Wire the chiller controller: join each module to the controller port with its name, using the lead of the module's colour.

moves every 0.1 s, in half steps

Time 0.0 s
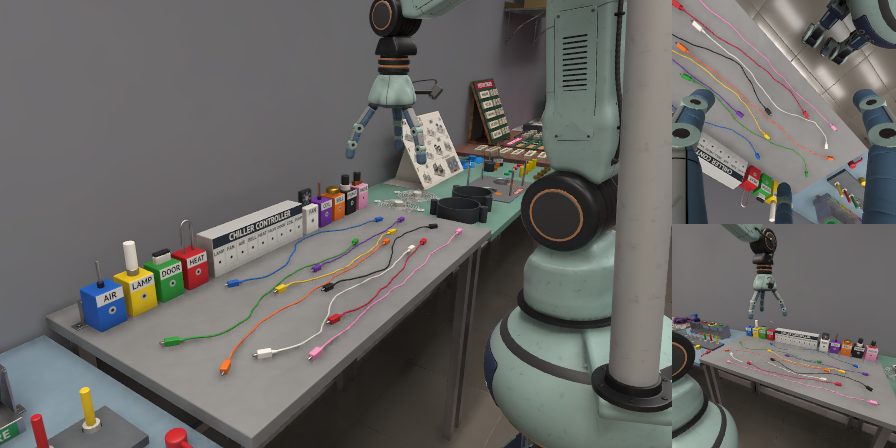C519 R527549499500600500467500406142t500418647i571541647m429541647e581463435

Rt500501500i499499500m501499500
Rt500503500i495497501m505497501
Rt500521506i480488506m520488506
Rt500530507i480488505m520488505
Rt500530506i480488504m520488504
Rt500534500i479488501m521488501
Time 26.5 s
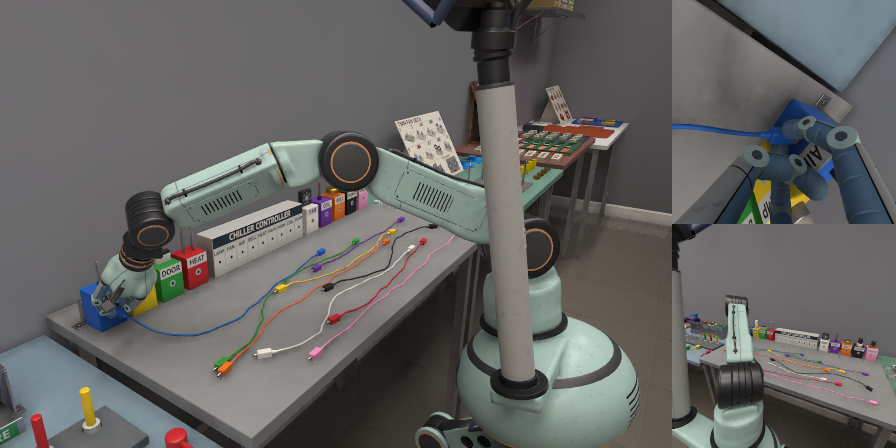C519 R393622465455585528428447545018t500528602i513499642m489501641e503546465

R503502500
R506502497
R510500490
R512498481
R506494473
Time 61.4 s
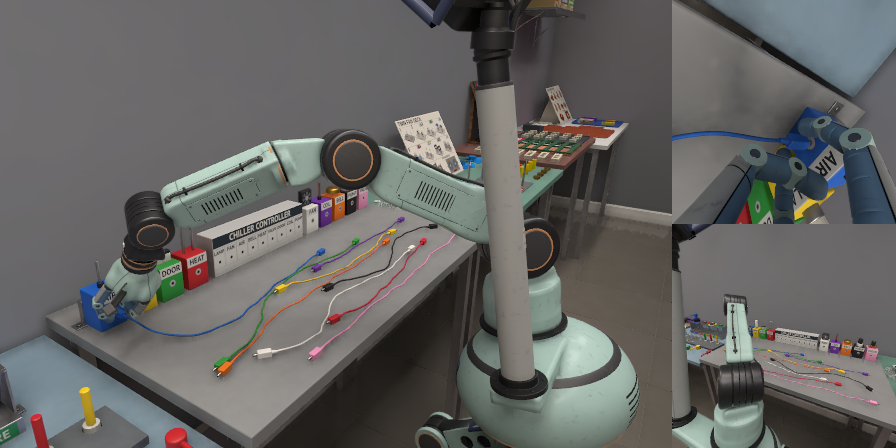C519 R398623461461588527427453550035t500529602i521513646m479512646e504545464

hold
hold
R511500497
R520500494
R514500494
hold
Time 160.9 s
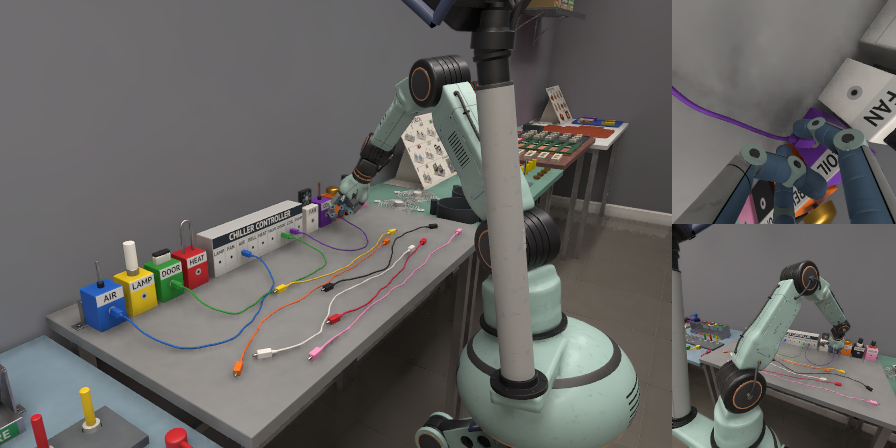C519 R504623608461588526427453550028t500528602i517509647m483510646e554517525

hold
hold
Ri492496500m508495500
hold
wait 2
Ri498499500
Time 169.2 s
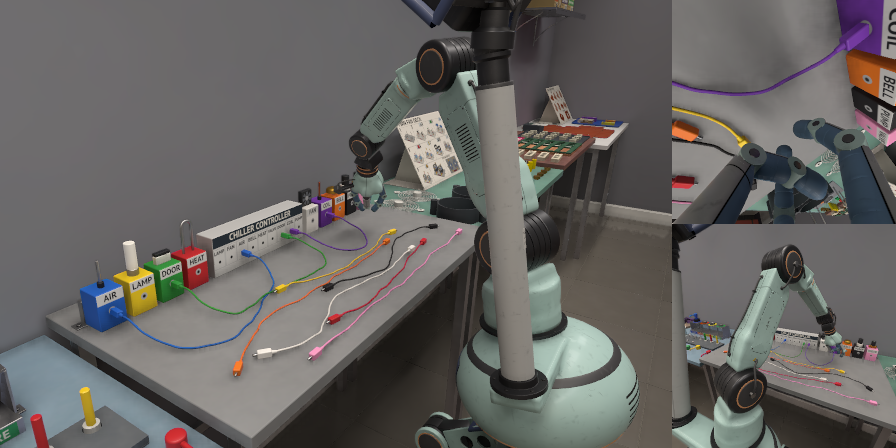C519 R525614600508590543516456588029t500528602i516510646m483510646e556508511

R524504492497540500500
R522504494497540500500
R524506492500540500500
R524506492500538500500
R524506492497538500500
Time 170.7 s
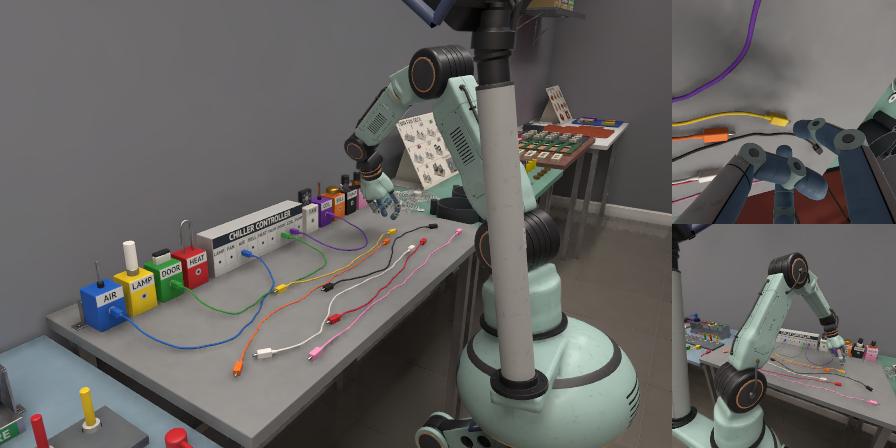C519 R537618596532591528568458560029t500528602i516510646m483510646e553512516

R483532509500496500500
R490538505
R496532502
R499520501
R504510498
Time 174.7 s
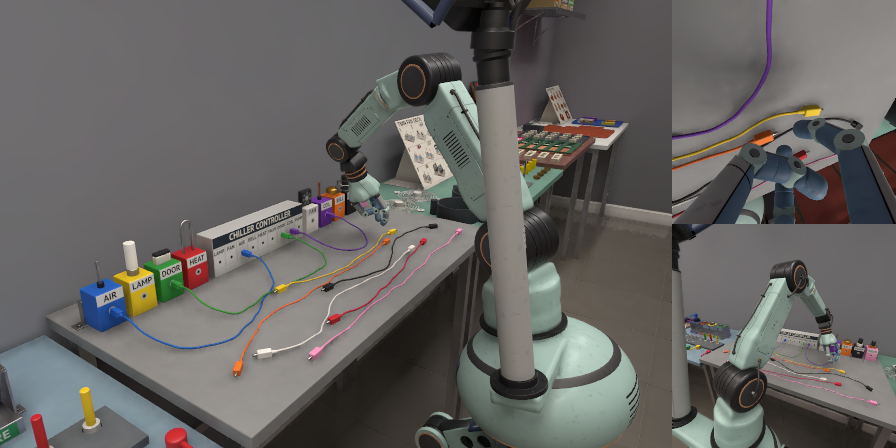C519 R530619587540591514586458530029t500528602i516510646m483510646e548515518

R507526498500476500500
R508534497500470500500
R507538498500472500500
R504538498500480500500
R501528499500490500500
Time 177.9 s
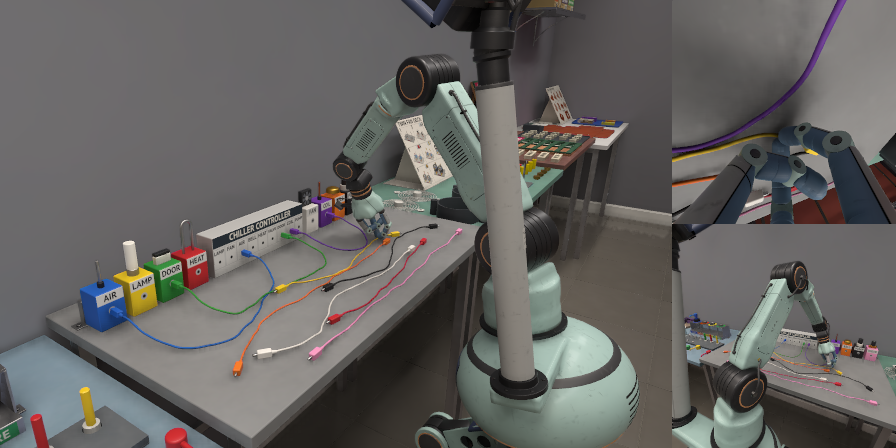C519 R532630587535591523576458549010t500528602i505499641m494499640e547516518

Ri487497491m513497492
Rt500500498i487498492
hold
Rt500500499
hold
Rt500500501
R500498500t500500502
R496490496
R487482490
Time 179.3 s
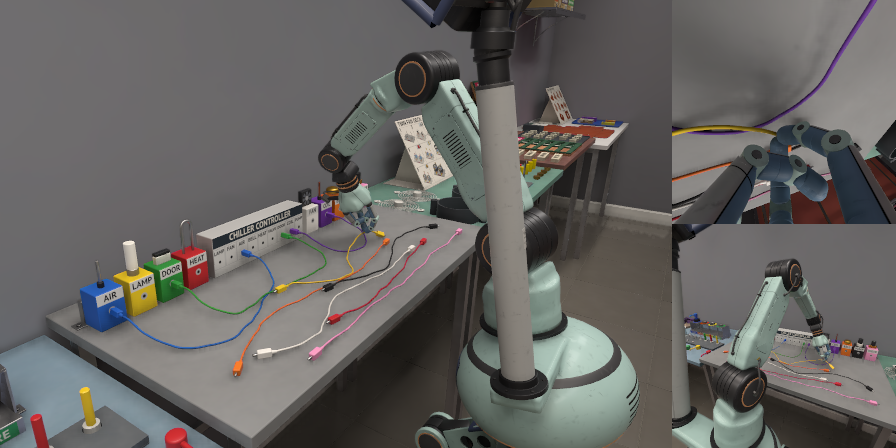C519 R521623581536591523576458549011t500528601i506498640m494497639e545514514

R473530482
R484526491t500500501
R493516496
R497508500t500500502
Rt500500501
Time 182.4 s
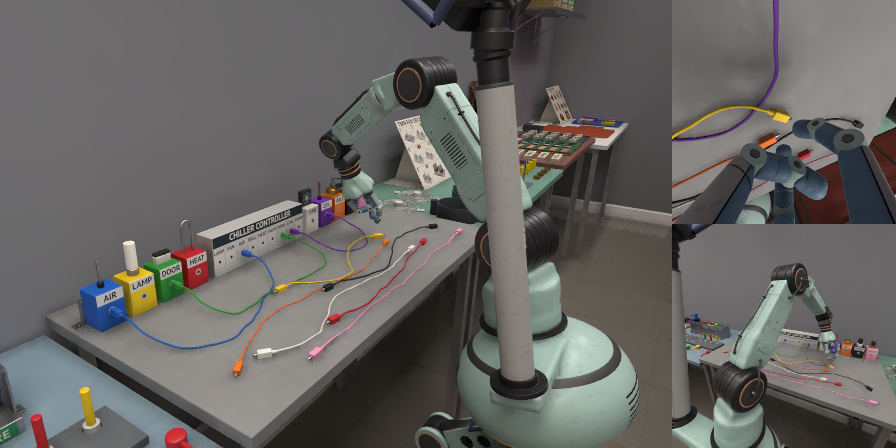C519 R526617588540591512587458527028t500528602i516509646m484509646e546517519

R504536498500508500500
R503548500500510500500
R503548500501508499500
R500538500
R500524500
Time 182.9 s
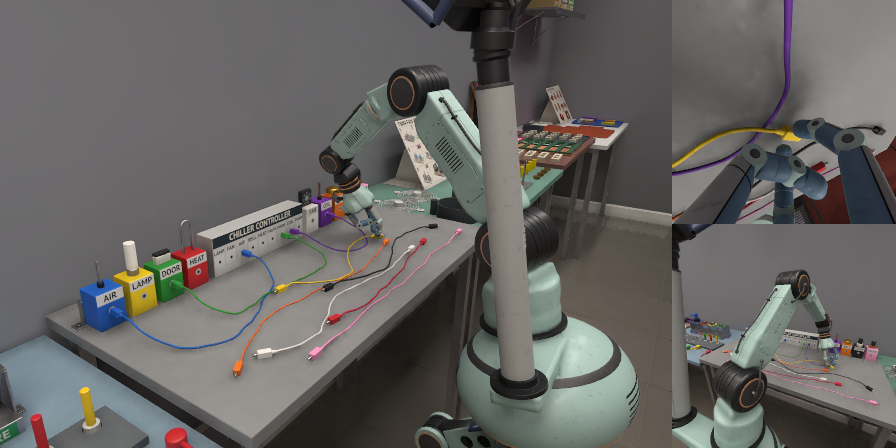C519 R527628588542590510588457521028t500528603i516509646m484509646e543522523

R500512500
hold
hold
hold
Ri492495501m508495501
Ri483490490m517490490
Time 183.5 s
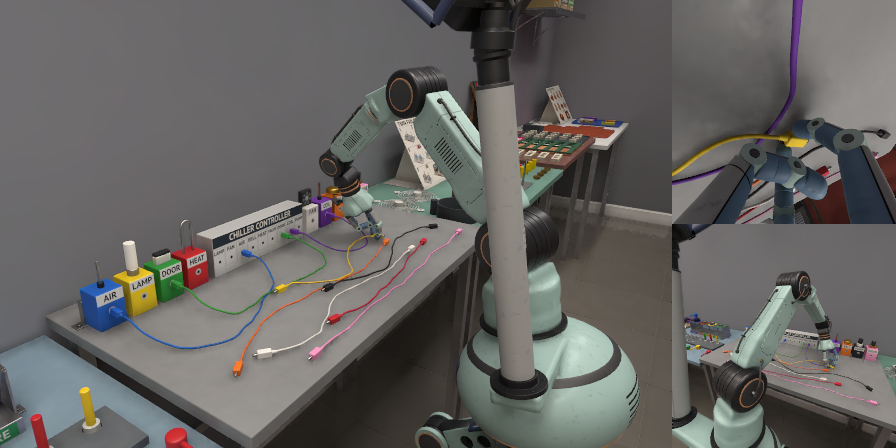C519 R527629588542590510588457521027t500528603i516509647m484509647e542522524

Ri483490490m517490490
R500500500i482491489m518491489
Ri480496489m520496489
Ri478501488m522500488
hold
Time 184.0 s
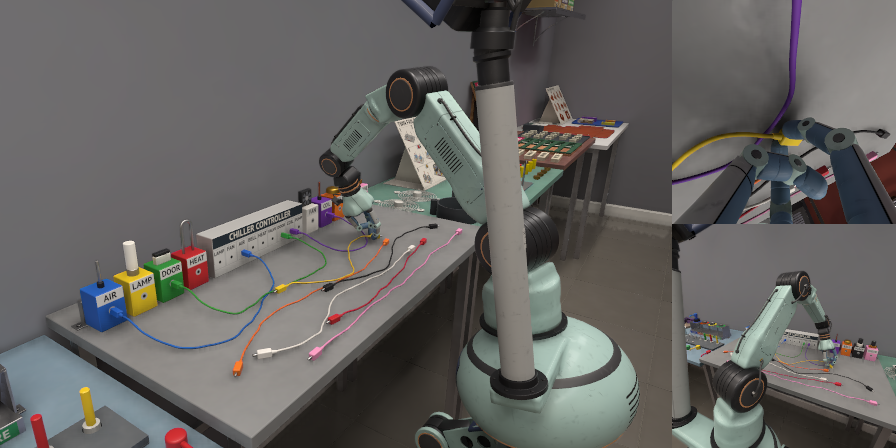C519 R527629588542590510588457521018t500528603i512501644m488501644e542522524

Rt500500499
Ri478499488
Rm522498488
hold
hold
R501482499500496500500
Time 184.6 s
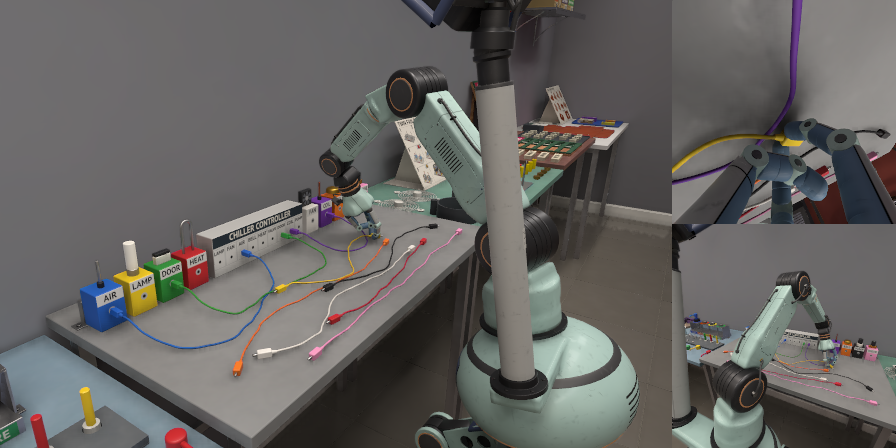C519 R527629588542590510588457521019t500528602i512503644m488503644e542522524

R503460494500490500500
R501442487500480500500
R495432482500468497500
R482438469500462497500
R468452458501462499500
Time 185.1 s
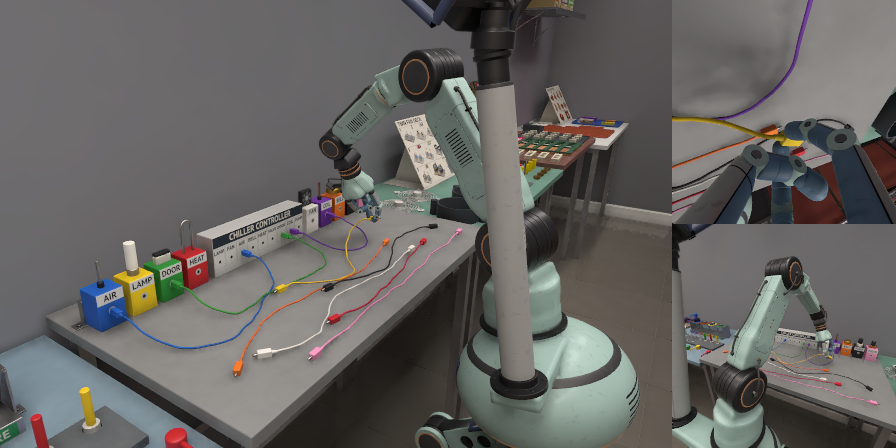C519 R524614583538590521579456543019t500528601i512503644m488503644e548513514

R456470450501462499500
R449486446500462497500
R445496445500462497500
R446500446501462499500
R446500446500462500500
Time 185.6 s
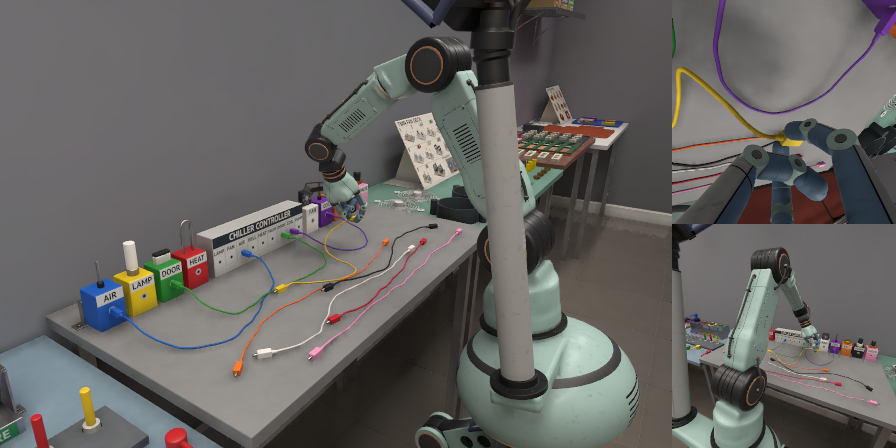C519 R510610569530589535558454568019t500528602i512503644m488503644e549508503

R446500446500462500500
R448502448501462499500
R448502448501462499500
R448502448500462500500
R448500448501460501500
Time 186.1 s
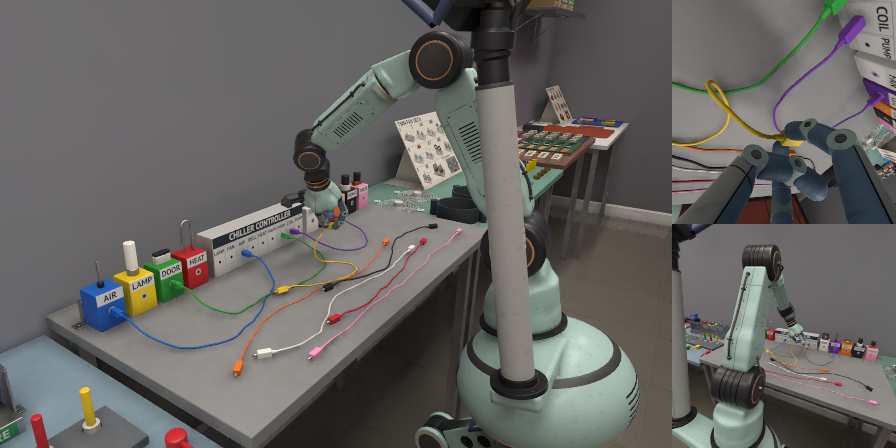C519 R495611554516588544530453583019t500528601i512503644m488503644e549505496

R448500448501462501500
R448500448500462500500
R446502449501460499500
R448502451503460500500
R448502451501462501500
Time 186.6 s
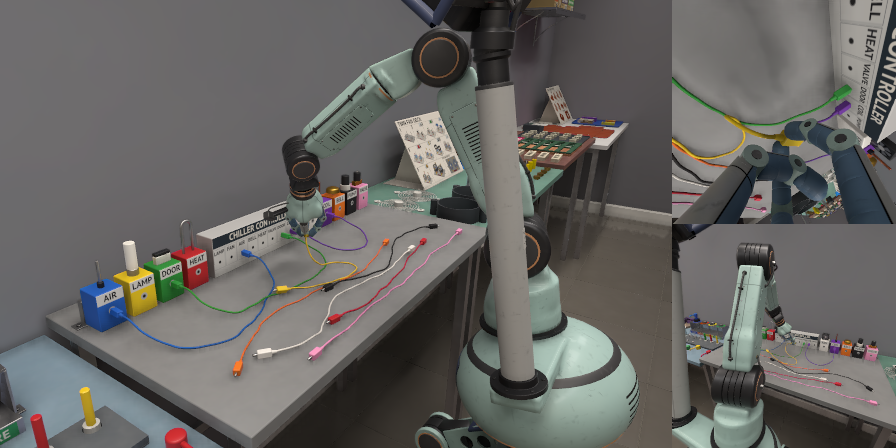C519 R482611542501587549501451587019t500528602i512503644m488503644e548505492

R448500451501462501500
R448500451501462501500
R448500451501460501500
R448500451501460501500
R448502451500462500500
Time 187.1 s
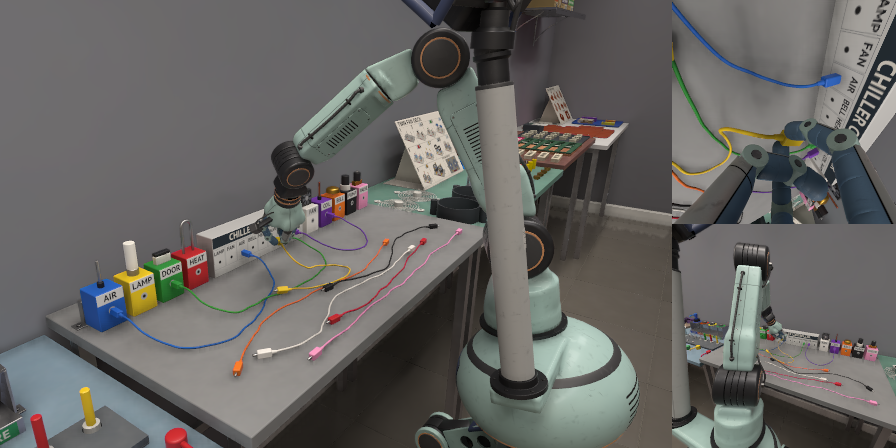C519 R465611527481586547467449580019t500528601i512503644m488503644e547505489

R448502453501462501500
R448500453501460501500
R448502453500460503500
R445504456500462503500
R442512462501462501500
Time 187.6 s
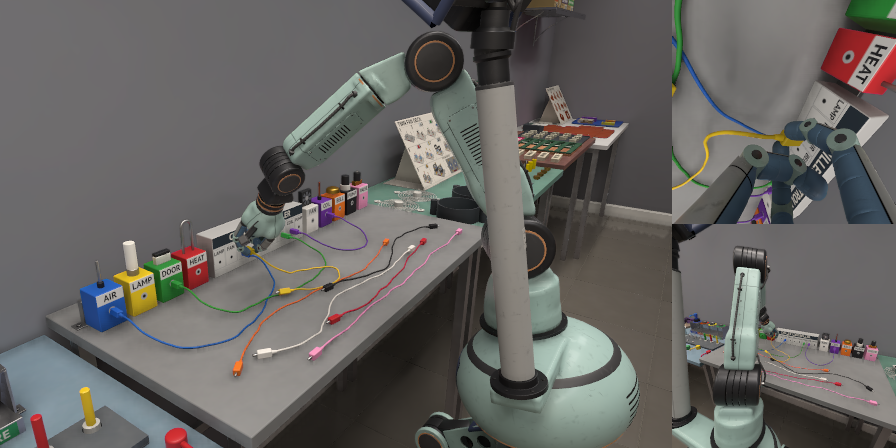C519 R450612515465585538442448562019t500528602i512503644m488503644e543506487

R441522469501462501500
R446534487500470503500
R455540504500480503500
R472534509500488500500
R485520507
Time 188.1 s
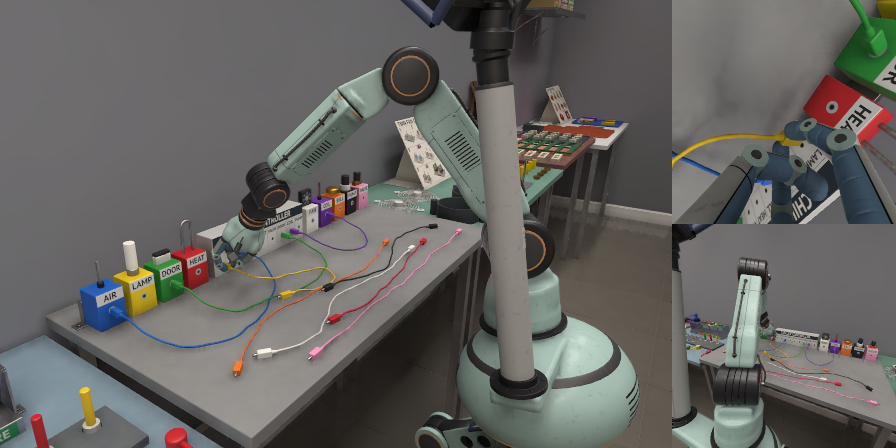C519 R438621513458585531430448549019t500528601i512503644m488503644e534513488

R496508504
hold
R500500500
hold
hold
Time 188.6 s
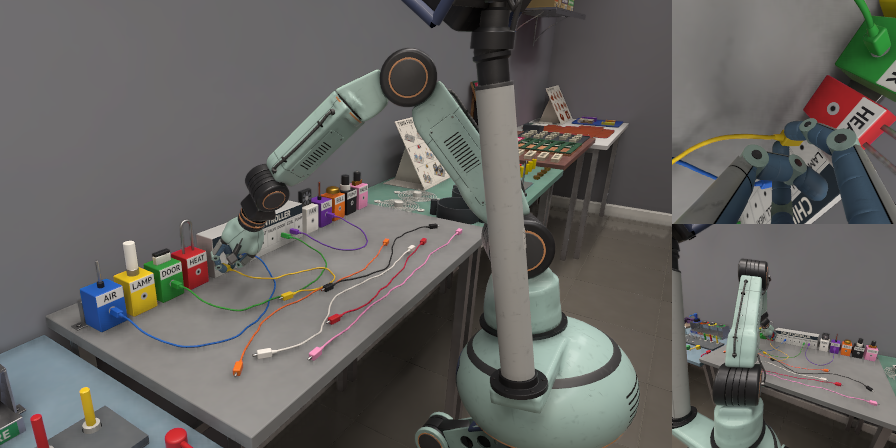C519 R438621513457585531430447549019t500528602i512503644m488503644e533513489

R503502511500500503500
R505506524
R505506530500498503500
R502506527
R498502517501500501500
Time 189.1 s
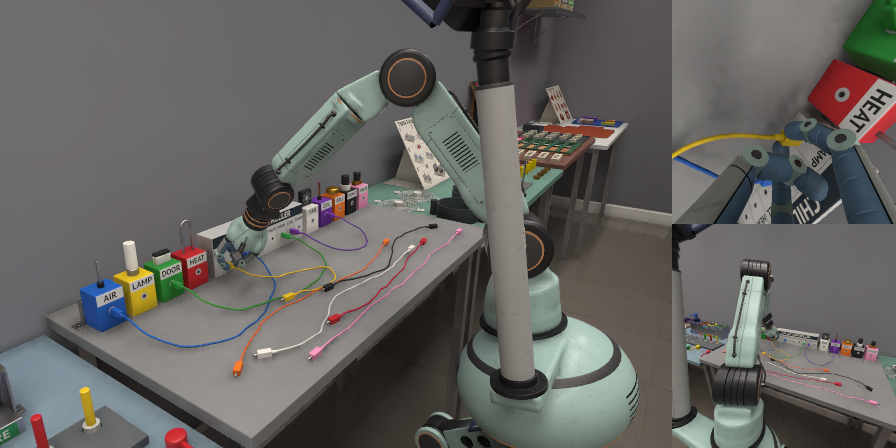C519 R439622519455584530431446548019t500528601i512503644m488503644e533513491

R493500510501500501500
R492500506
R492500506
R492500506
R492500506
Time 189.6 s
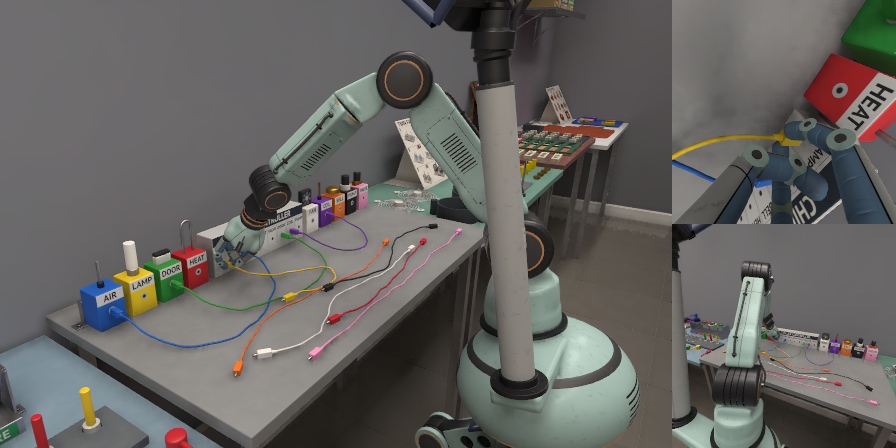C519 R437622520455584531431445548018t500528602i512502644m488502644e532515491

R492500506
R490500505
hold
hold
R499500501
hold
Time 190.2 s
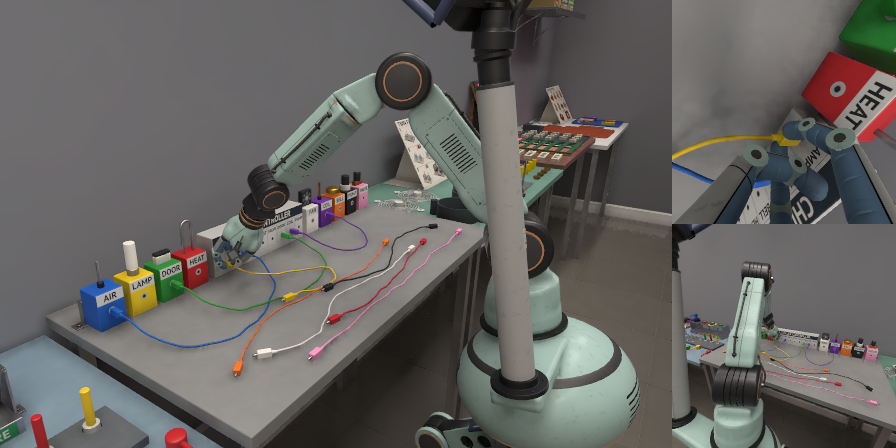C519 R436622521455584531431445548018t500528601i511501643m488501644e531515492

hold
R501500499
hold
R501500499
hold
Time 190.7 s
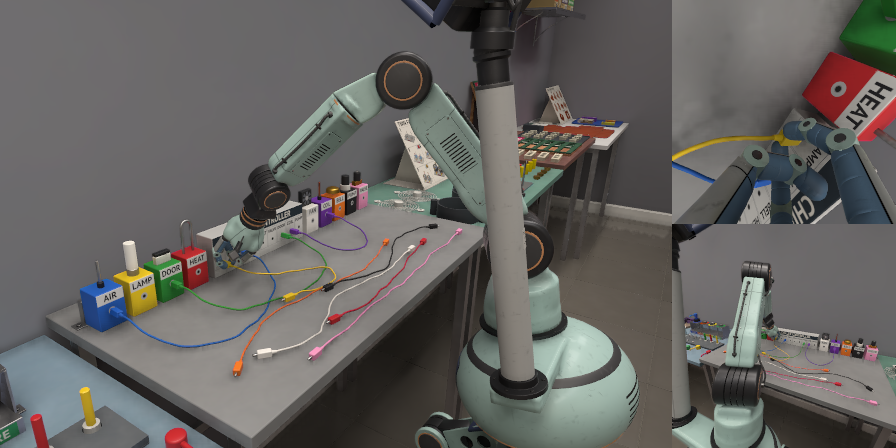C519 R436622521455584531431445548018t500528602i511502643m488502644e532515492

hold
Rt500500499i497503497m503502497
Ri508505499m492505499
hold
Rt500500501i509504499m492504499
Ri507505501m494504501
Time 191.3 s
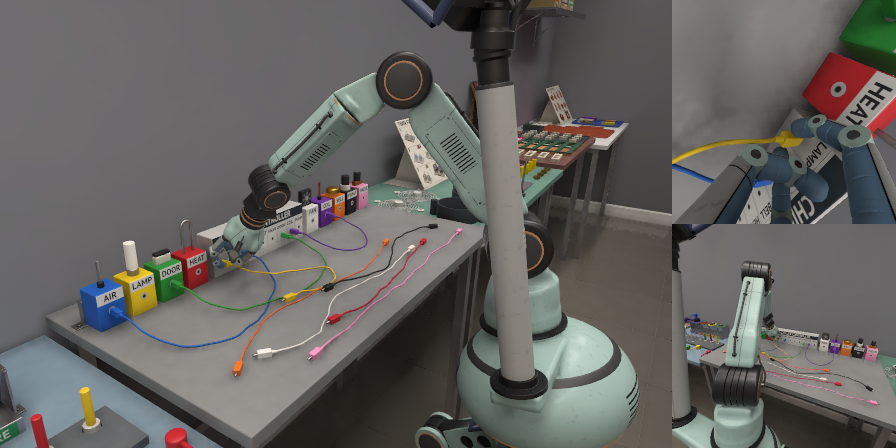C519 R436622521455584531431445548030t500528601i519506642m481507643e532515492

Rt500500502i501503503m500503503
Ri497502503m503502503
Ri495500503m504501503
Ri496500502
Rm502500501
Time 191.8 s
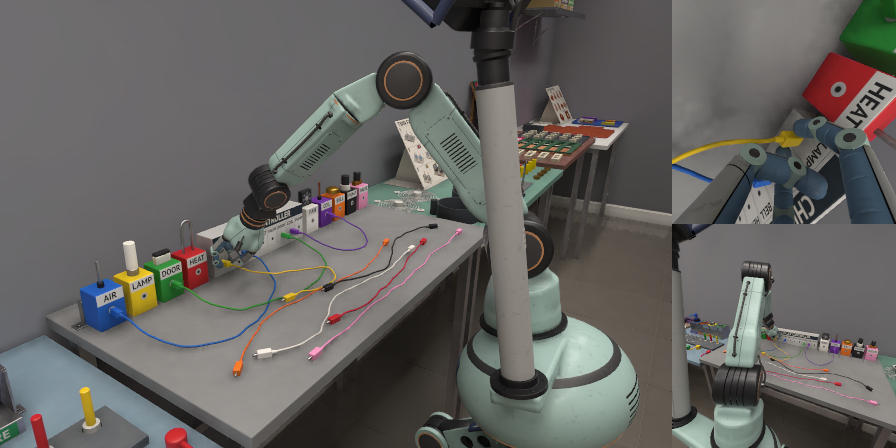C519 R436622521455584531431445548029t500528603i517509646m483509647e532515492

hold
hold
R507500496498500496500
R515502490494500492500
R519500488493500490500
R518500490494500489500
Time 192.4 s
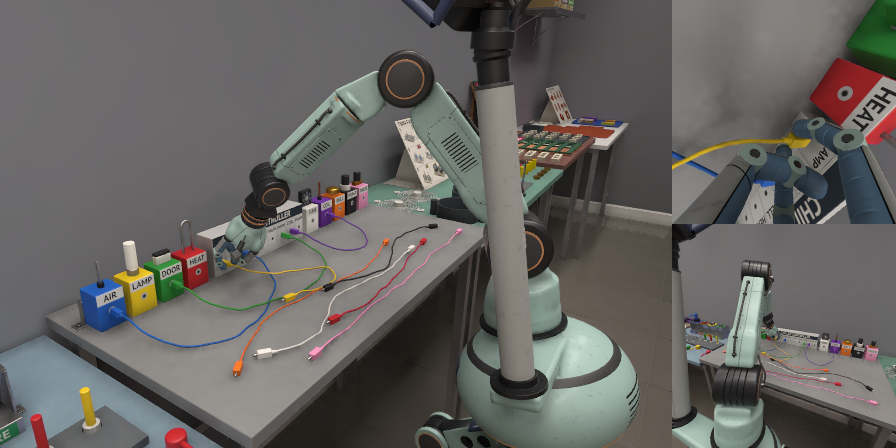C519 R439622519459587528429450549028t500528603i517509647m483509647e533514491

R510500493
R503502497
hold
hold
Ri492496500m508496500
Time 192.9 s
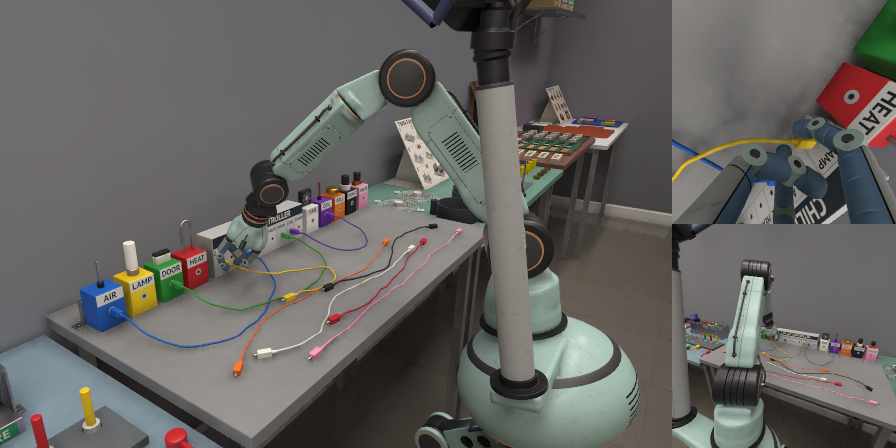C519 R441623518461588527427453550028t500528603i517509647m483509647e533514491

hold
Ri493496500
hold
hold
Ri498499500m502498500
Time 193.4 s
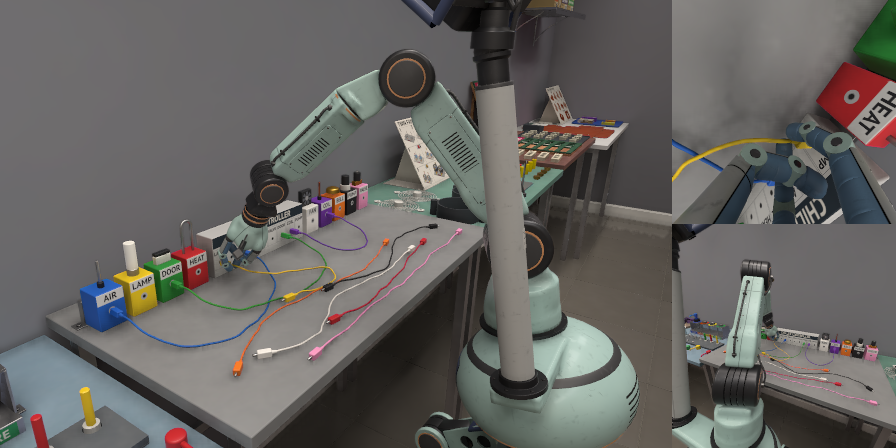C519 R441623518461588527427453550018t500528603i510505647m490506647e533514491

Ri497499499m503498499
Ri496499498m504497498
Rm505498498
Ri495498498m506498497
Ri495499498
Ri495499497m506499496
Rt500500498m506500496
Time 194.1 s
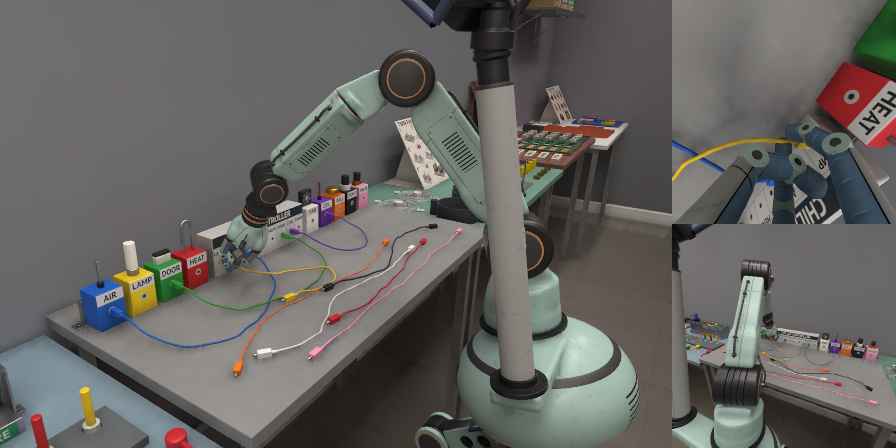C519 R440623518461588527427453550016t500528603i509505647m491504646e533514491

R497498503
R492498506
R489500509
R487500507
R492498506
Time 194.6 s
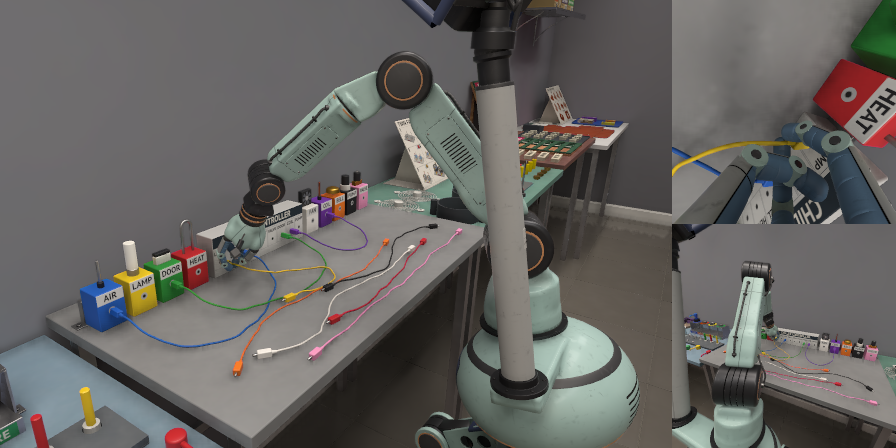C519 R439623519462588527427453550013t500528601i508501645m493501644e532515492

Rt500500501i500507503m498505504
Ri500511504m499508504
R494500503i499514504m500510504
Rt500500501i494511502m506508501
Rt500500499i484499491m517497490
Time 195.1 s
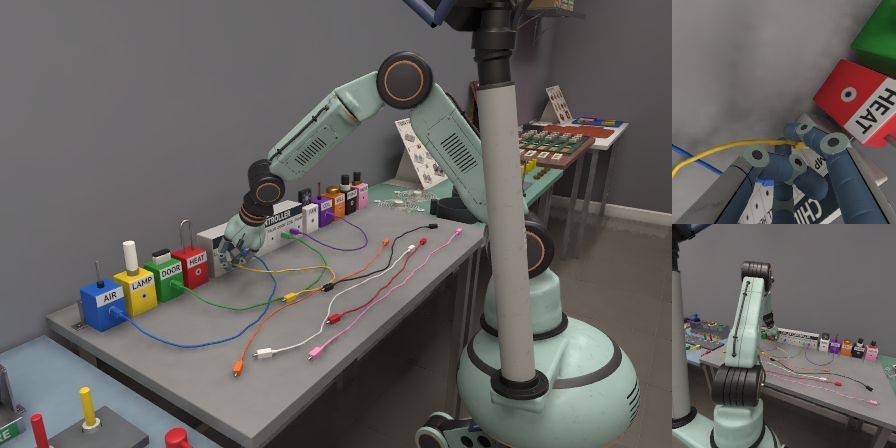C519 R439623519462588527427453550016t500528602i509503647m491504648e532515492

hold
Rm515496490
Ri487501493m513499493
Rm513501494
Rt500500501i487503494
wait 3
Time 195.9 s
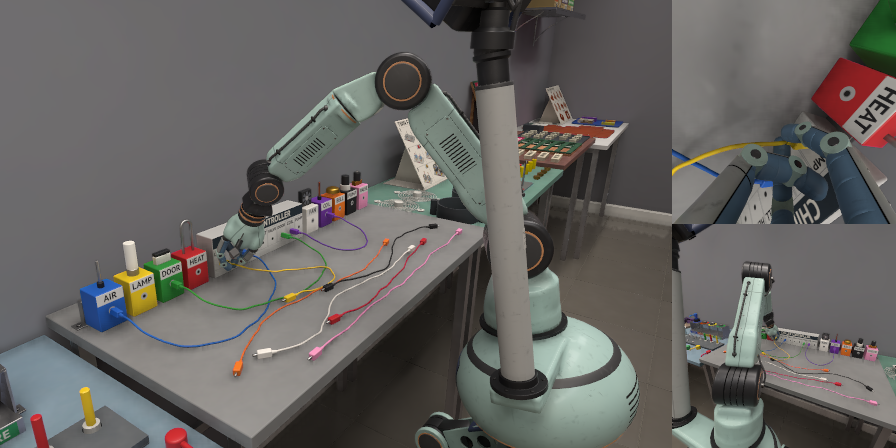C519 R438623520462588527427453550013t500528602i507501645m493502645e531515492

R497500500
R497502500
R497504500
hold
R501500499
R506500497
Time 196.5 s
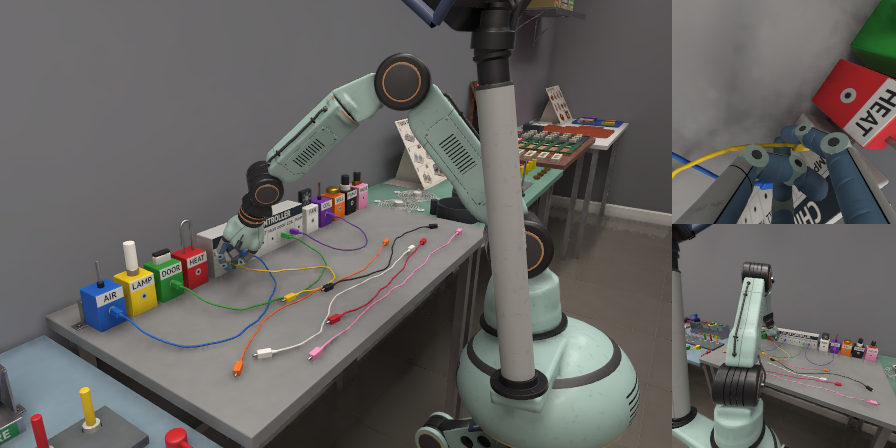C519 R438623519461588527427453550012t500528602i506502644m493502645e531515492

hold
R503498497t500500501i488501494
Ri487500493
R501496499i487499492
hold
Rt500500498i487499492
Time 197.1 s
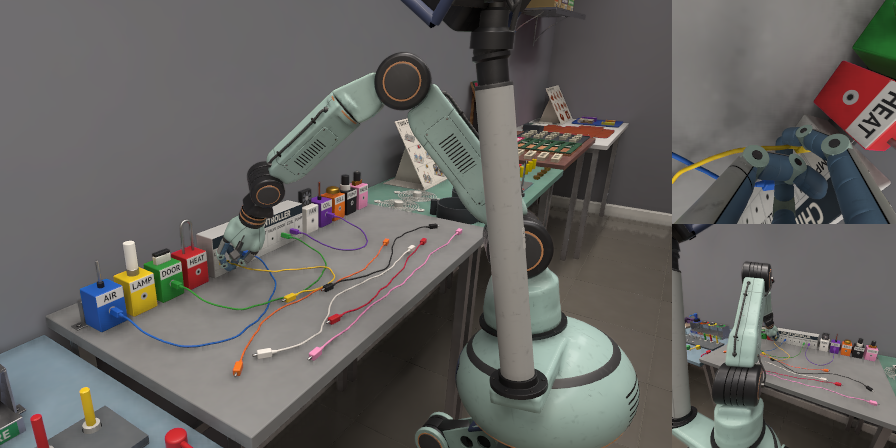C519 R439624519462588527427453550011t500528603i504504644m494503645e531515492

R501494499
R503492497
hold
hold
Rt500500501i504503501m496503500
Ri508505500m492505500
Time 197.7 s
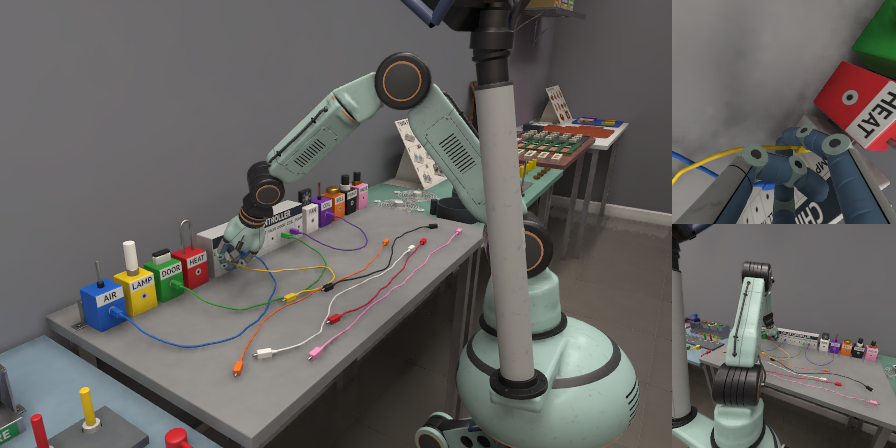C519 R439623519462588527427453550014t500528601i506504644m493504645e531515492

Rt500500502i508505500m492505500
Ri508505499m492506499
Ri510506500m492506499
Rt500500499i506503502m496502501
R501500501t500500498i503500503m499500502
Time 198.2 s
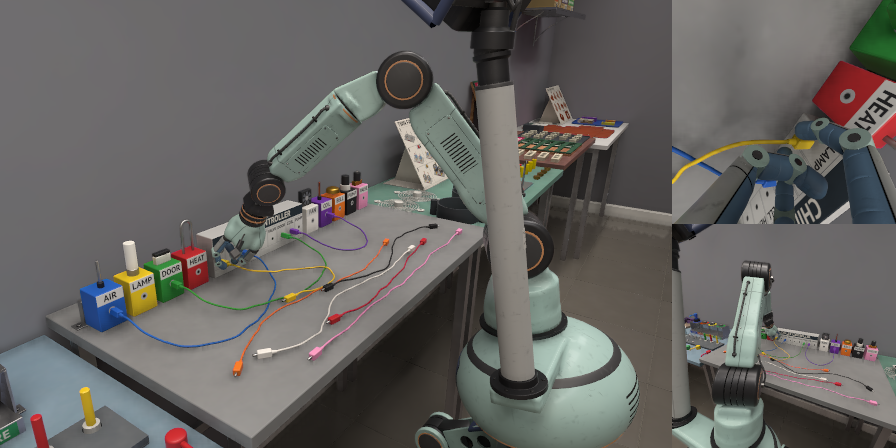C519 R439623519461588527427453550031t500528602i518512645m482511645e532514491

hold
hold
Ri499499500
Rt500500501
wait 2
Rt500500501
R499502501
R497504500
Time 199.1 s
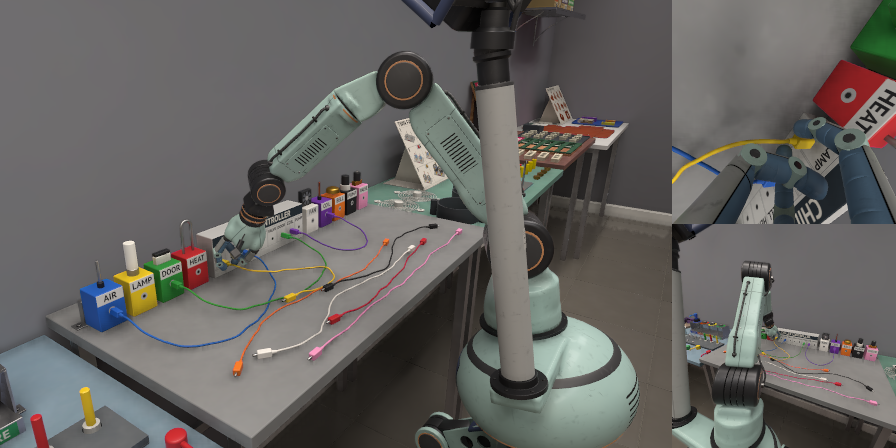C519 R439623519461588527427453550029t500529602i517510646m483510646e532514492

hold
hold
hold
R506482497500498500500
R511466494500494500500
R520460491500482500500
